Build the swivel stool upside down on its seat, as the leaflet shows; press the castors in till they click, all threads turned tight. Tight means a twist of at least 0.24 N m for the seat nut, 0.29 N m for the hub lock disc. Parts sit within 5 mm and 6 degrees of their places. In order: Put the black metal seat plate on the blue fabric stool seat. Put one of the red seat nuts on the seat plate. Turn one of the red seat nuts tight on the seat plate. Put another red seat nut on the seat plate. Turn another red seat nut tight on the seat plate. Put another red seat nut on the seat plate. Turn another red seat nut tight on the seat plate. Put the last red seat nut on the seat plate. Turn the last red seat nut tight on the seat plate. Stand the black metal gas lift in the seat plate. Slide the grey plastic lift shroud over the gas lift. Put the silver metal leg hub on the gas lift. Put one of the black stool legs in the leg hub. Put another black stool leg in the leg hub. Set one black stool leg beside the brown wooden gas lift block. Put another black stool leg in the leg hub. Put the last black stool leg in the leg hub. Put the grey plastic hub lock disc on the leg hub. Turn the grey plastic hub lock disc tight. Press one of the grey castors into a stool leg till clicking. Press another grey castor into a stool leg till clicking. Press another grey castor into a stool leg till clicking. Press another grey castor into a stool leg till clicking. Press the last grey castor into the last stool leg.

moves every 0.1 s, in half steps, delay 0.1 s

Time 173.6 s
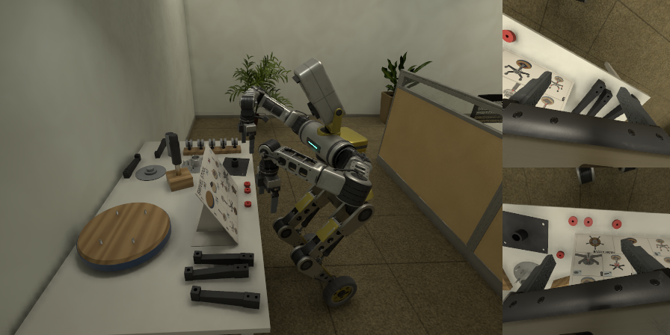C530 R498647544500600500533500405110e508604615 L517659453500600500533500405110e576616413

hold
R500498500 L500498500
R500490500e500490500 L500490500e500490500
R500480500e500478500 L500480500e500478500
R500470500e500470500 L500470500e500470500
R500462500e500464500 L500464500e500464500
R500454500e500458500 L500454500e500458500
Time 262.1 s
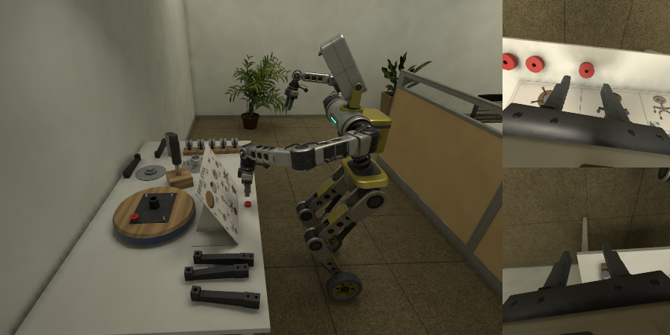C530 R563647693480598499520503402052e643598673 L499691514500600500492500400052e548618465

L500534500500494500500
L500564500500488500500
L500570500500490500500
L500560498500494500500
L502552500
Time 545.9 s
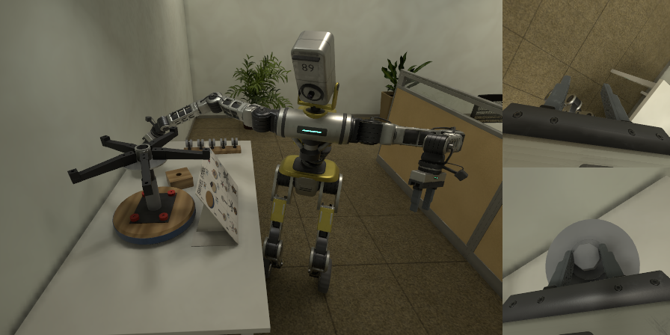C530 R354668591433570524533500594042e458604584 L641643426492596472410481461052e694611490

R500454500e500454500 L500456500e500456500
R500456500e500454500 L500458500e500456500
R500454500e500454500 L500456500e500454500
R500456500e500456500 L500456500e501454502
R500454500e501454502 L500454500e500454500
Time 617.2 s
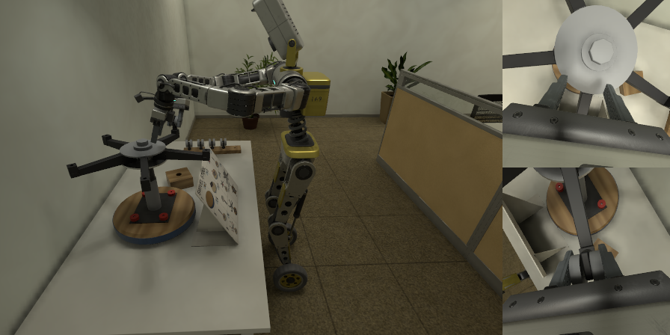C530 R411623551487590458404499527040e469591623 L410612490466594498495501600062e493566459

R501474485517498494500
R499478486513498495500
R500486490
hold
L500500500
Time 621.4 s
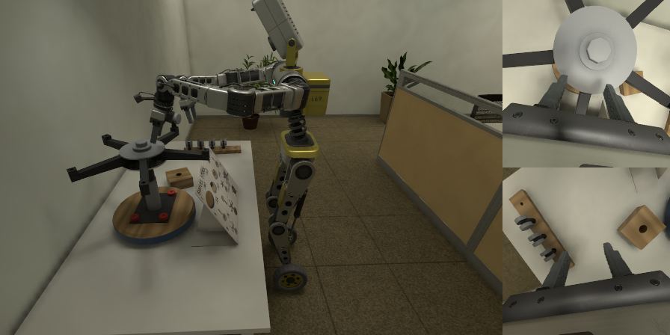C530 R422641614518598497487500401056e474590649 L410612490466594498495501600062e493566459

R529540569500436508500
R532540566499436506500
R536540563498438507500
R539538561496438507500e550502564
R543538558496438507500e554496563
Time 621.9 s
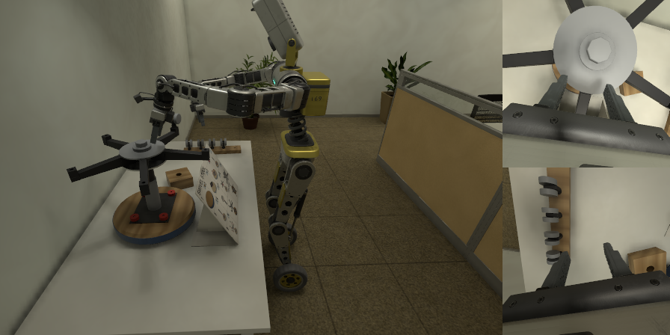C530 R430652633510599504545499411056e485595666 L410612490466594498495501600062e493566459

R544538555496438507500
R546538555495436505500
R546538555495436503500
R548538554493438504500
R549538552493438504500
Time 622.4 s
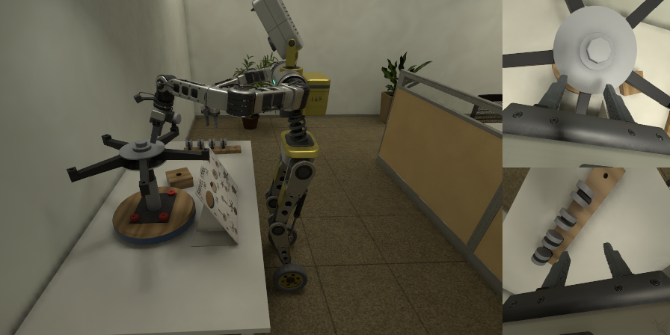C530 R443663648502600503588500452056e501594681 L410612490466594498495501600062e493566459

R549538552492438502500
R547542550492438502500
R538554540492446502500
R527562528494458499500
R514542515498476499500
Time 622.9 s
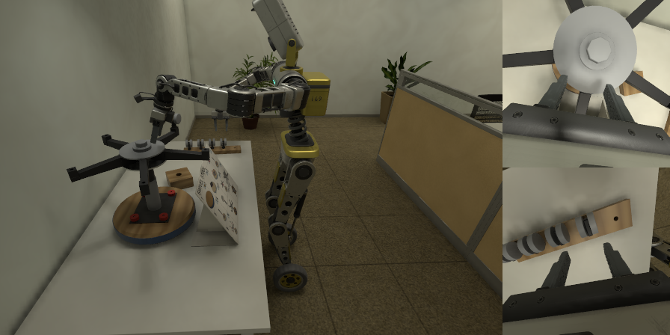C530 R455676661500600496600500505056e515592690 L410612490466594498495501600062e493566459

R505514503
hold
R500500500
R500506500
R500538500500500502500
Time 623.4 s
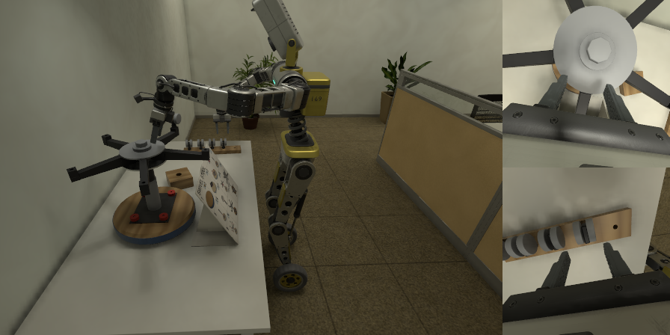C530 R456679662501600495599500512056e516593690 L410612490466594498495501600062e493566459

R502572500
R501578498
R501570498
R501558498e484524483
R500546498
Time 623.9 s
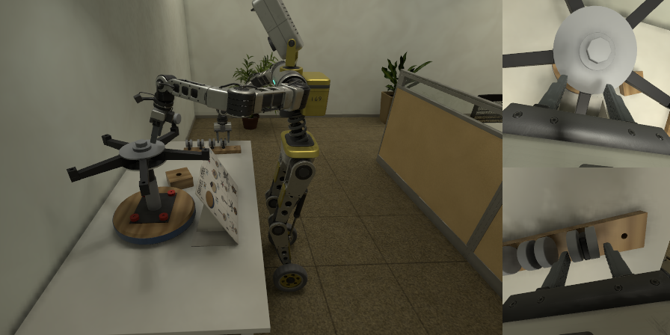C530 R457697661500600495599500512056e513601686 L410612490466594498495501600062e493566459

R498524500
hold
hold
hold
R500500500500502500460
R500500500500502500460
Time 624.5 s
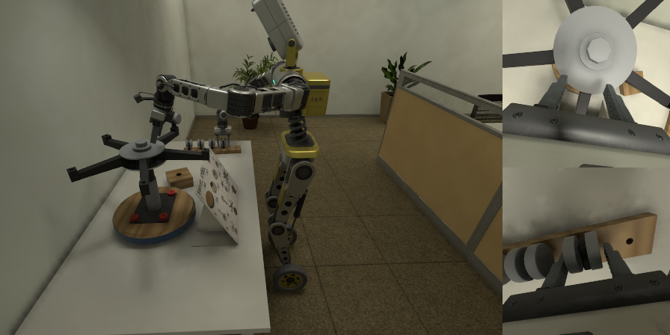C530 R456702661500600495599501512056e511603684 L410612490466594498495501600062e493566459

R500500500500500500460
R500500500500500500490
R500500500500500500490
R500500500500500500490
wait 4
R500464502
R503424503500502502500
R506402507501514506500
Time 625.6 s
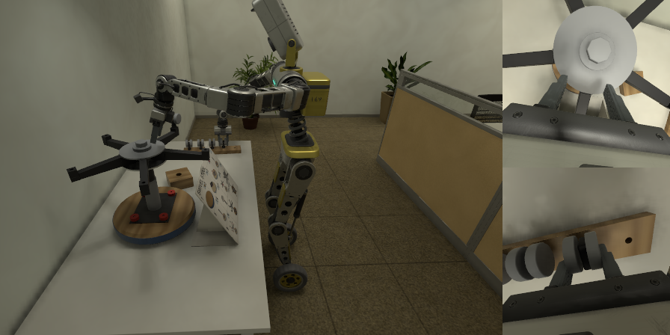C530 R456699661500600495599501511040e511602685 L410612490466594498495501600062e493566459

R513398509504526507500
R519398512504530507500
R524398513504532509500
R527398516504534509500
R527398516504534509500
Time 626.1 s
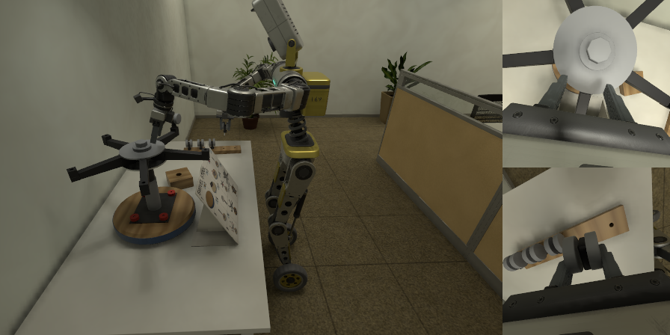C530 R460671664492600500599508489040e524587694 L410612490466594498495501600062e493566459

R527398516506534507500
R527400516506534507500
R527400516508532506500
R527406516508530506500
R517442510505520503500
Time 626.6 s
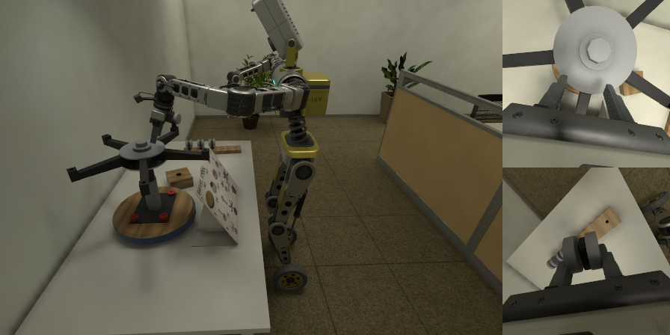C530 R468643669485598509589517459040e539574697 L410612490466594498495501600062e493566459

R505482503
R498500500500500500500
hold
hold
B499500505
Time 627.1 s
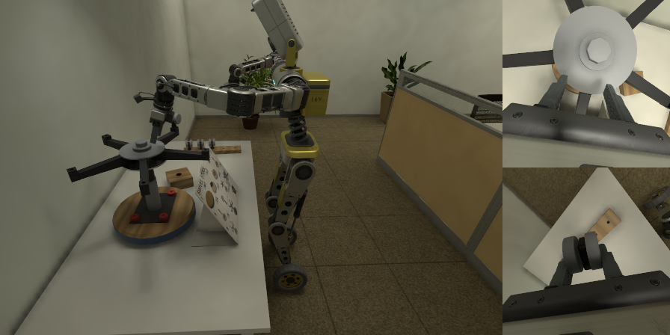C530 R470635670484598513585520452040e542571697 L410612490466594498495501600062e493566459

B497500514
B496500524
L502500498 B495500533
R500500498 L502500498 B493500542
R498500498 B492499550
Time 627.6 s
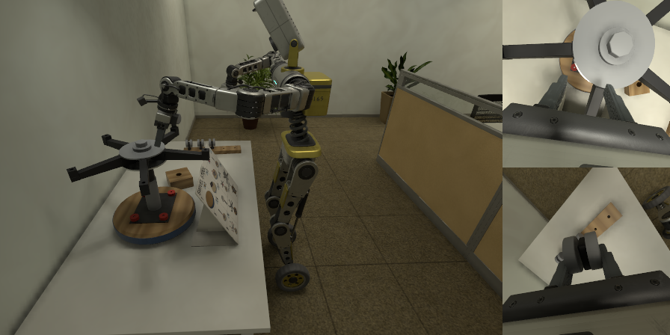C530 R465635664484598512588520457040e535571696 L417612480466594495489501599062e502566455

B491499557
B490499564
L500500498 B488500569
L502500498 B488500574
B488499577
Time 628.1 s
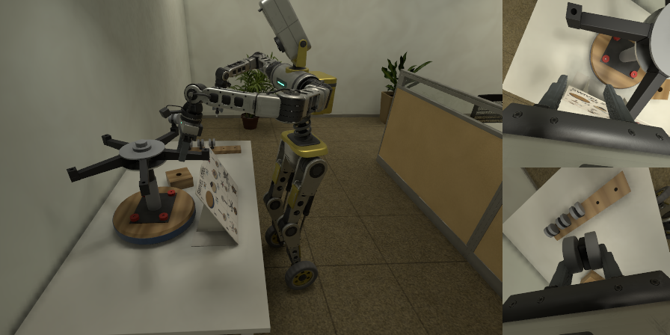C530 R450635642482598508596520478040e511571688 L445612452468594488467501594062e534566446

R500500498 B487499578
L500500500 B487499579
B487499579
B488499577
B488499574
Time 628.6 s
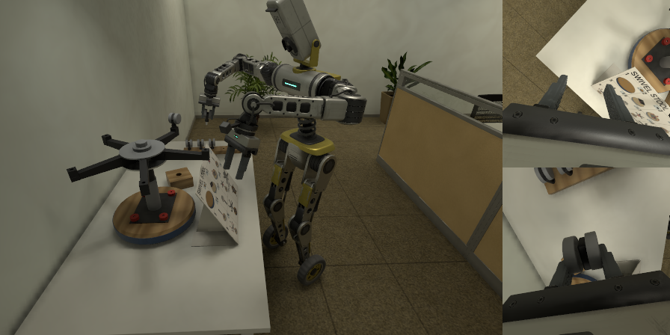C530 R440635608480598502598520508040e484572670 L492612425473594479440501580062e578566446

B489499570
B489499564
B490500558
R499500502 L499500502 B492500551
L497500500 B494500543
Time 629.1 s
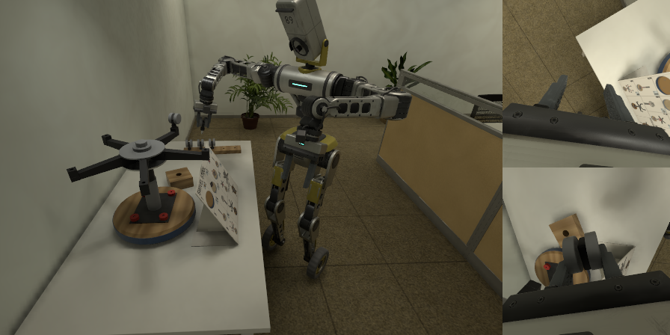C530 R440635578480598497592520533040e466572649 L537612414479594473421501562062e615566457

R499500502 B495500534
B496500525
L499500502 B497500516
R500500503 L497500500
hold
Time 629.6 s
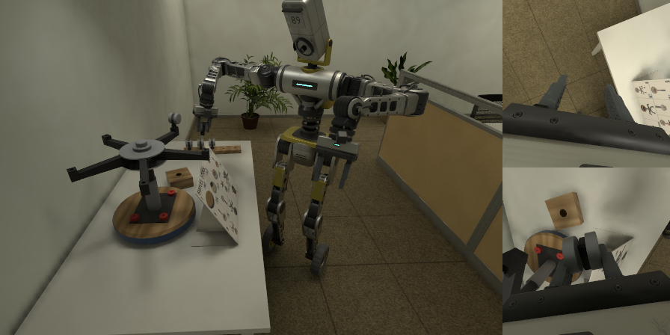C530 R442635564481598494588520544040e459571638 L558612413483594471415500552062e630566465

hold
hold
hold
R496466478500524497500
R494434456500550494500
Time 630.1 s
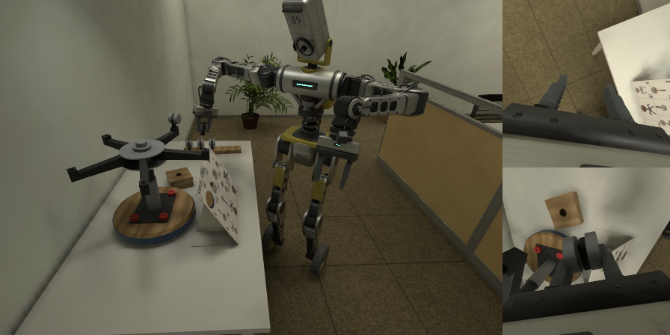C530 R442635564481598494588520544040e460571639 L558612413483594471415501552062e630566465

R493422445500558494500
R493424445500558494500
R495424446500558494500
R495426444500558494500
R497432438497558494500e478490409
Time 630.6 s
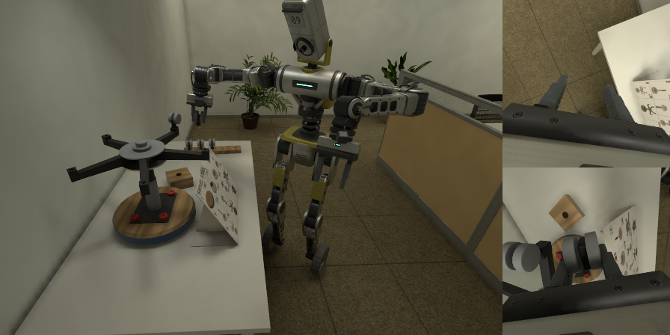C530 R440616551485599503599515494040e450579619 L558612413483594471415501552062e630566465

R500438432496558496500e484464417
R503442426496558496500e491454418 Le500498500
R505452421496558496500e498452417 Le500496500
R509470413496558496500e505452421
R513486409494558497500e511452426
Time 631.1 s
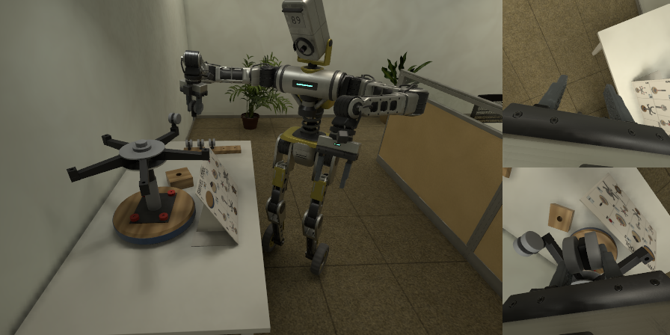C530 R441599531493600506581509443040e447571595 L558611413483594471415501552062e630566465

R516504409493558499500e514464431
R519520411493558499500e516484433
R522538417493558499500e516502436
R524552421493558499500e516514444
R525558425493558502500
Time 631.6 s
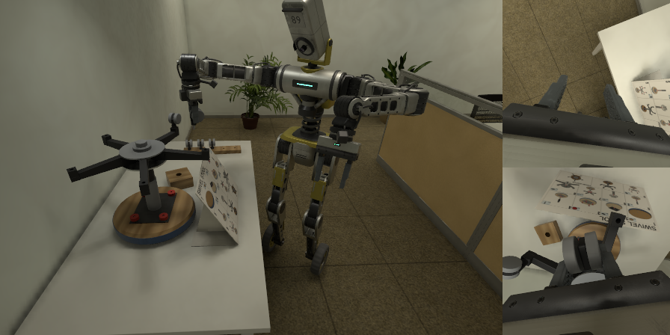C530 R445601507498600504539504408040e451564575 L558612413483594471415501552062e630566465

R524554432493554502500
R515534460494532500500
R504512487497510500500
hold
R501500501
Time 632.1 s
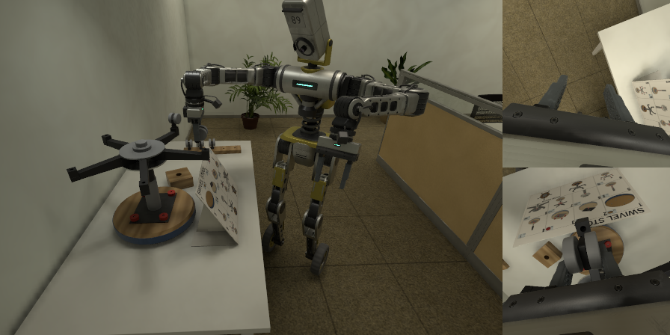C530 R450612493498600500503500400040e455568565 L558612413483594471415501552062e630566465

R504500501500500497500
R516498501501500490500
R526498502501500484500
R530500500501500482500
R524502500501500484500
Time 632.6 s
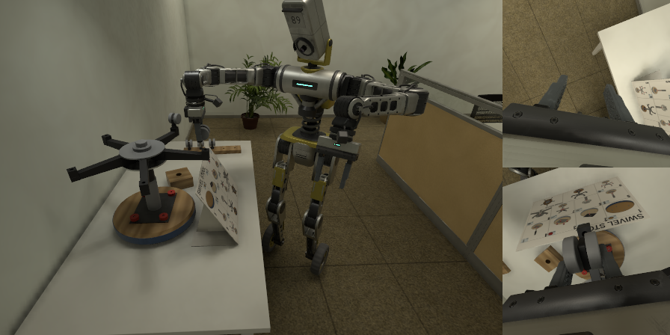C530 R453612493504600500503500400040e455569565 L558612413483594471415501552062e630566465

R514508499501500490500
R504514501
R500514500
R499512499
R500512500499500501500
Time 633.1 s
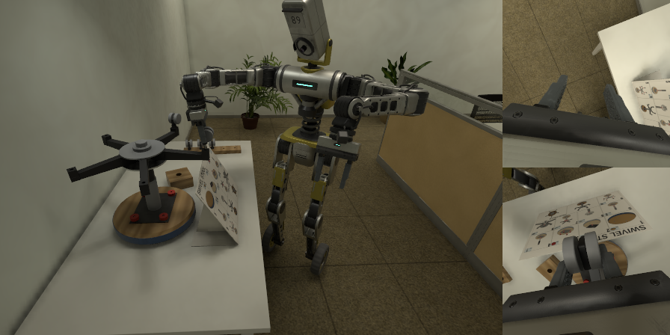C530 R457614494512599500503500400040e455571564 L558612413483594471415501552062e630566465

R501514501499500504500
R501514501500500508500
R503512500501500514500
R504512498499500516500
R504514498498500514500
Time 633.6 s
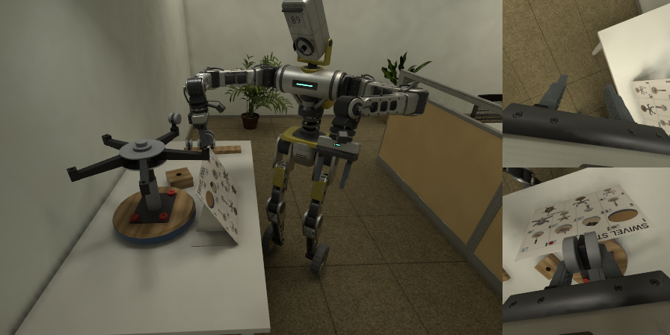C530 R457618494505600500502500400040e454572565 L558612413483594471415501552062e630566465

R503516500500500508500
R501514501502500504500
R501508501501500501500
hold
hold
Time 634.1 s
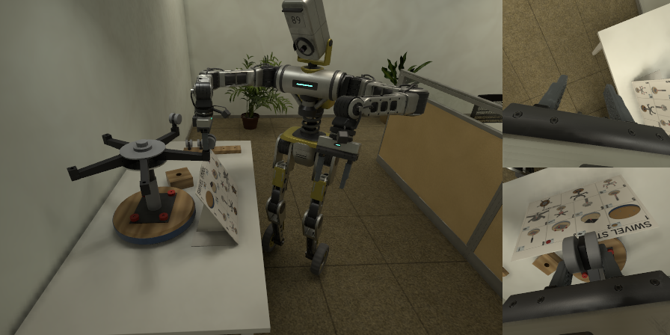C530 R458621494498600500503500400040e454573565 L558612413483594471415501552062e630566465

hold
R503514500500500503500
R508528500500500508500e500502503
R510534501500500508500
R504536501500500508500
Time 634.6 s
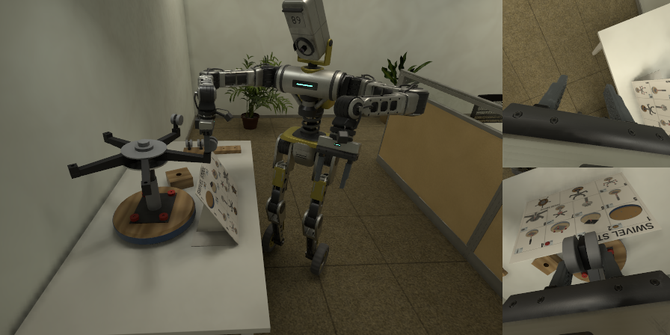C530 R459624493494600500503500400040e454573565 L558612413483594471415501552062e630566465

R501540501502500507500
R501542501503500506500
R499540501
hold
R497536503
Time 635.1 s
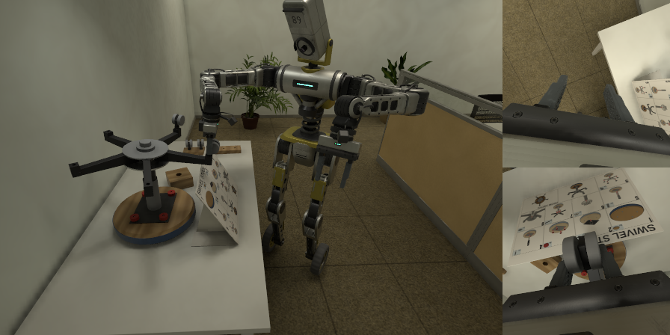C530 R461626493489599500503500400040e455574564 L558611414483594471415501552062e630566465

hold
R496532502500500500500
R487512502501500493500
R480490501501502484500
R476474500501502479500
R477466501501500479500
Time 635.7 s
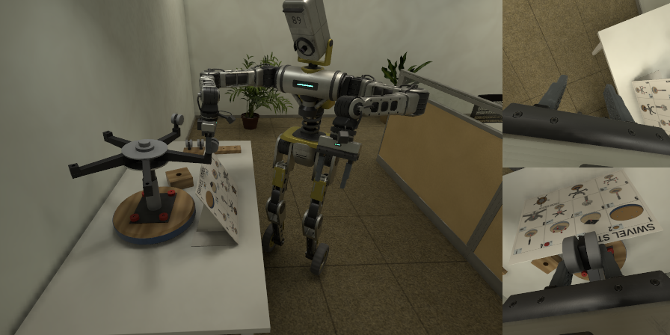C530 R459625493493600500502500400040e454573565 L558612413483594471415501552062e630566465

R485464502502500480500
R486470501501500484500
R493480499
R500490500501500496500
hold
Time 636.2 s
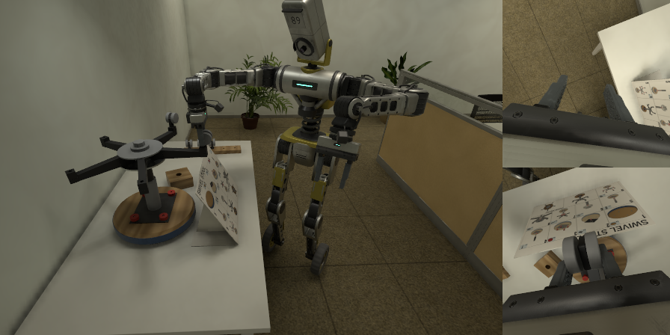C530 R455617494506600500503500400040e454572565 L558612413483594471415501552062e630566465

hold
hold
R503504532501484501500
R501510566500470506500e474500561
R496512581500464506500
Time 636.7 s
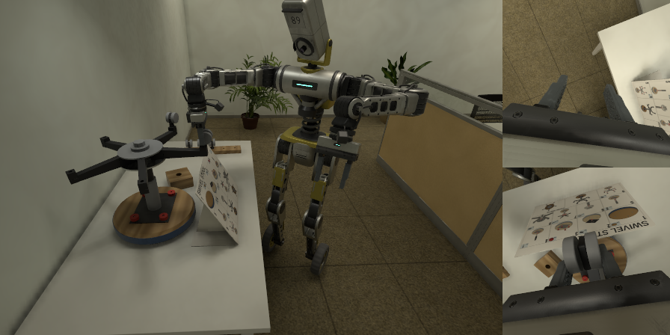C530 R455617496506600501507500400040e453572567 L558612413483594471415501552062e630566465

R491512578500462506500
R485514576499464507500
R479514576499464507500
R473512576499464507500
R466514572499464507500
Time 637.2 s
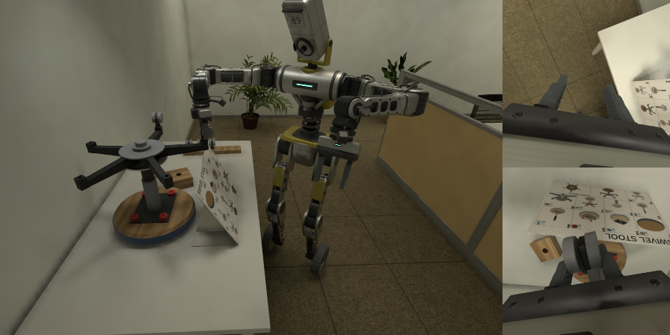C530 R452621517500600500541500409040e447573589 L558612413483594471415501552062e630566465

R457510567499466504500
R452504564500466503500
R447500560501464501500
R444500558501464501500
R440502553500464503500
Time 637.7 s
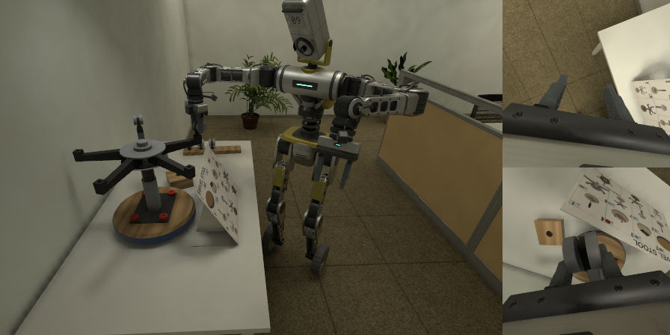C530 R440622536498600498570499428040e448575609 L558612413483594471415501552062e630566465

R436502549500464503500
R431500543499464501500
R429500538499464501500
R426500533500464503500e500494508
R430500526500466503500e500494497
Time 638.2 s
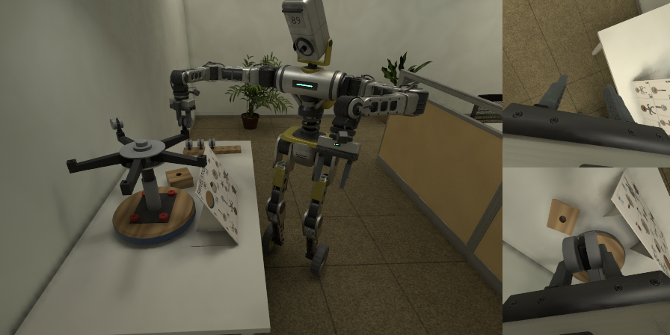C530 R423622549500600497590499457040e450575617 L558612413483594471415501552062e630566465

R457500515500480503500e498498496
R486502503e500502503
Re500500503
hold
hold
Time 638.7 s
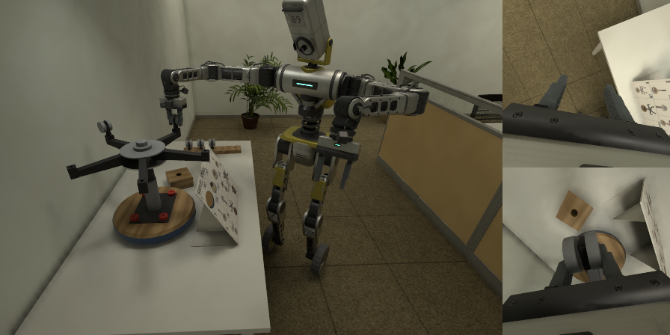C530 R413622553499600497596500471040e450574617 L558612413483594471415501552062e630565465

R499502499499500501516
hold
hold
hold
hold
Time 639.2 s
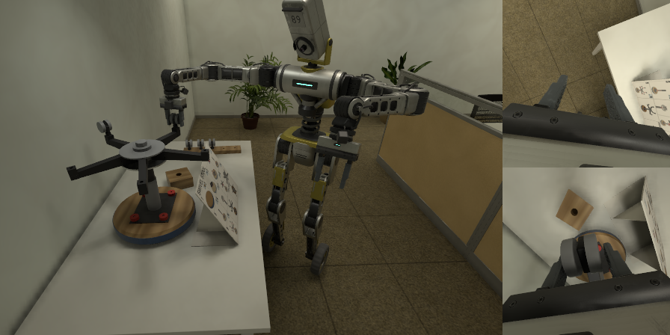C530 R413623552499600496596500472056e450574617 L558612413483594471415501552062e630565465

hold
hold
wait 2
R501464501
R503432508
R510446539500496500500
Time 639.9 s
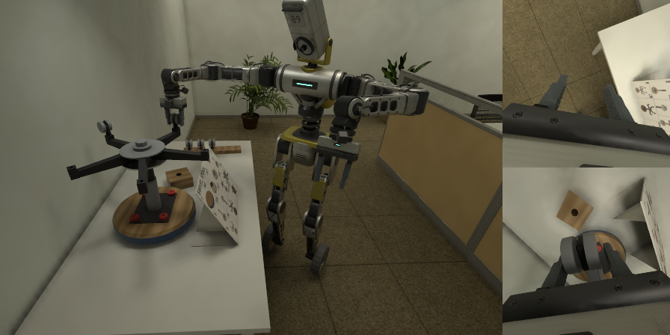C530 R413620553499600496596500471056e450574617 L558612413483594471415501552062e630565465

R517480573500490500500
R521506593500490500500
R524520598500490500500
R524526598500488500500e546510586
R524528598501488499500e551512577
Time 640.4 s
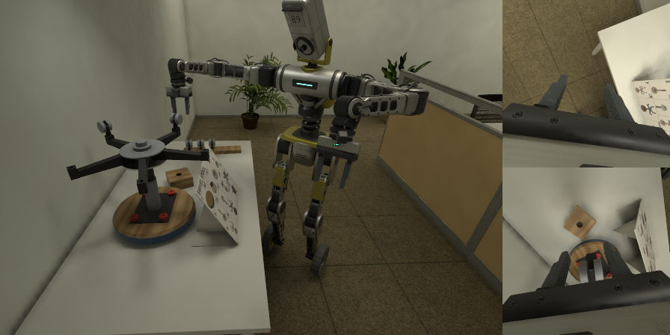C530 R418615572498600496598501478056e457573634 L558612413483594471415501552062e630565465

R522528597501490499500e557512571 Le499504499
R521526598500490500500
R524528598499490499500
R524528598501490499500
R524526598501490499500e569506550
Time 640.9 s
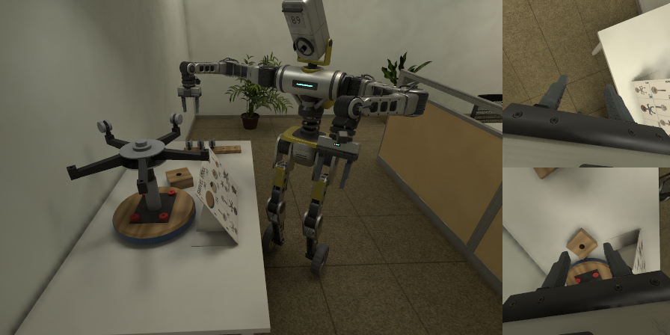C530 R424622599499600496599500489056e473576654 L558612413483594471415501552062e630566465

R524526598500490500500e567508543
R521526598500490500500e567506537
R521526593500490500500e562504530
R514516556500494500500e539506517
Re512500505
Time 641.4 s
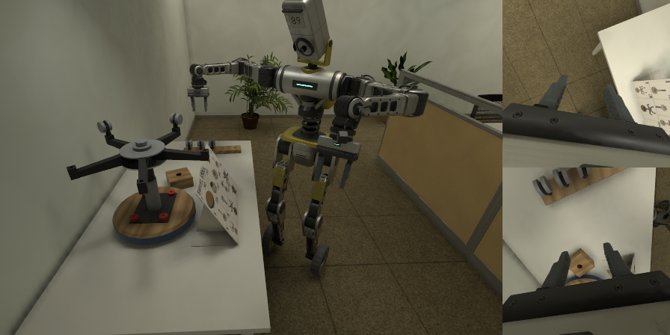C530 R430630626500600495600500498056e492577665 L558611413483594471415501552062e630566465

R499500499
hold
hold
R500506500e500506500 L500506500
R500518500e500520500 L500520500e500512500
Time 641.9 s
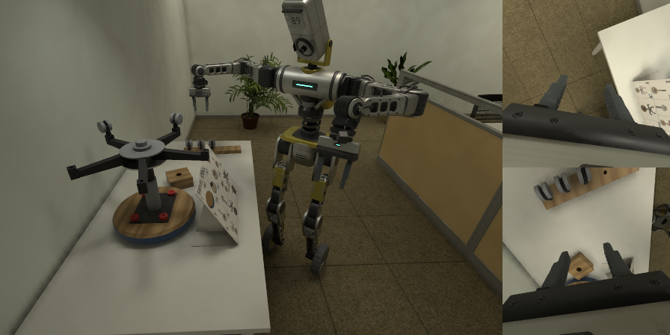C530 R431630628500600496600500499056e493577666 L558611413483594471415501552062e630567465

R500530500e500534500 L500532500e500526500
R500542500e500538500 L500540500e500538500
R500552500e500542500 L500550500e500546500
R500552500e500546500 L500552500e500548500
R500548500e500546500 L500548500e500548500
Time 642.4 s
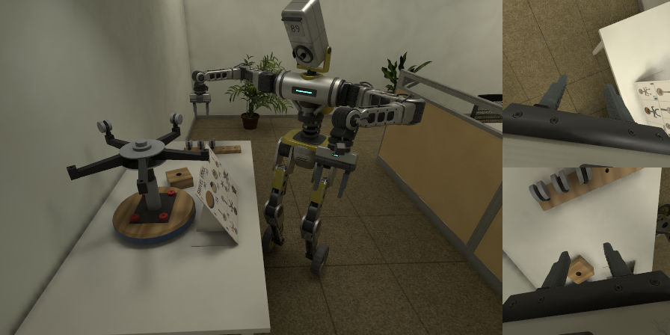C530 R431640628500600496600500499056e493586666 L558621413483594471415501552062e630575465

R500542500e500544500 L500542500e500544500
R500542500e500544500 L500544500e500544500
R500542500e500544500 L500544500e500544500
R500544500e500544500 L500544500e500544500
R500544500e500544500 L500544500e500544500
